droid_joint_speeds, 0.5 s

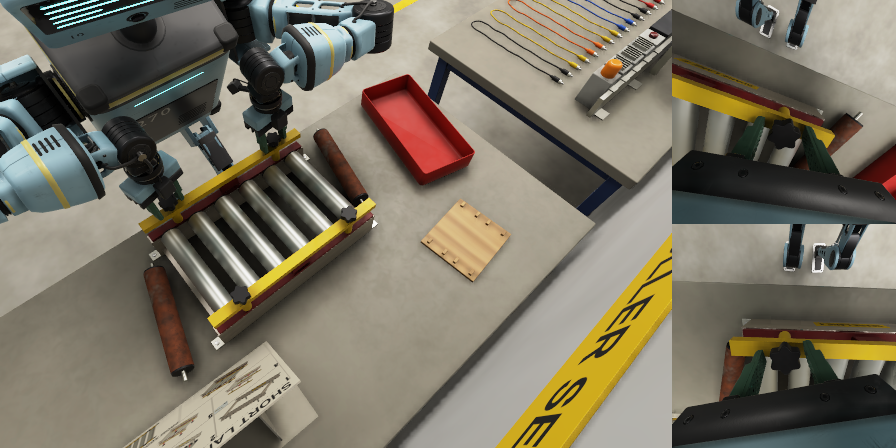R joints 146 42 -102 137 106 -80 77, 336 -147 946, 0 0 -100, -26 96 0, 52. L joints 127 41 -82 137 -78 95 -75, 335 143 947, 0 0 -100, -14 99 0, 52. Torso joints 361. Base. Camera 922 -191 1716, -35 34 -87, 65 76 3

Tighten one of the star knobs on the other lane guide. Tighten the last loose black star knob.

[-0.21, 0.04, 0.21, 0.00, -0.06, -0.15, -2.15, 0.52, 0.10, 0.00, -0.12, -0.01, 0.02, -0.08, 2.16, 0.52, 0.002, 0.000, 0.000, 0.000]
